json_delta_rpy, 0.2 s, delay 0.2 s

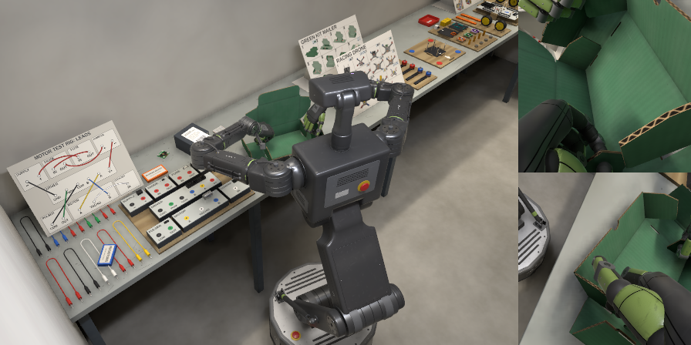R 448 -197 934, 1 -34 -94, -4 94 -34, 0, tips 64 95 80, 23 78 103, 4 82 110, -14 79 106, -32 69 91. L 539 51 875, 38 4 -92, -14 99 -2, 0, tips 17 -37 106, 20 -52 107, 7 -46 61, -10 -43 56, -22 -42 51. Base. Camera -917 671 2212, 67 -27 -69, -41 -91 -3

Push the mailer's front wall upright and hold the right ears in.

{"right": {"position": {"x": 13.7, "y": -0.6, "z": -6.7}, "rotation": {"roll": -0.3, "pitch": 0.0, "yaw": -0.2}, "index": {"index_x": -0.3, "index_y": 1.1, "index_z": 0.0}, "middle": {"middle_x": 0.6, "middle_y": 1.4, "middle_z": 0.7}}}
